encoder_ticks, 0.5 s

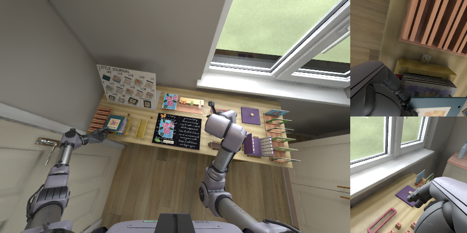R joints 4 -11 138 138 102 -118, 455 -232 1152, 42 8 -90, 18 -98 0, 96, tips 15 -12 123, 26 105 124, 5 106 125, -16 106 122, -40 102 103. L joints 2 43 61 95 -61 94, 443 491 911, 69 -71 -14, 11 -8 99, 0, tips 15 -40 124, 21 -53 125, 5 -52 125, -12 -43 56, -28 -40 51. Torso joints 715. Base. Camera 216 0 1722, 37 0 -93, 1 -100 0
2088,1928,3613,3617,3204,706,96,15,-12,123,26,105,124,5,106,125,-16,106,122,-40,102,103,2068,2537,2744,3124,1357,3115,0,15,-40,124,21,-53,125,5,-52,125,-12,-43,56,-28,-40,51,715,0,0,2048

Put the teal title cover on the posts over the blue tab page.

2088,1928,3613,3617,3204,706,96,15,-12,123,26,105,124,5,106,125,-16,106,122,-40,102,103,2081,2525,2798,2977,1305,3254,0,17,-58,116,20,-43,121,5,-44,120,-12,-43,56,-27,-40,51,715,0,0,2048
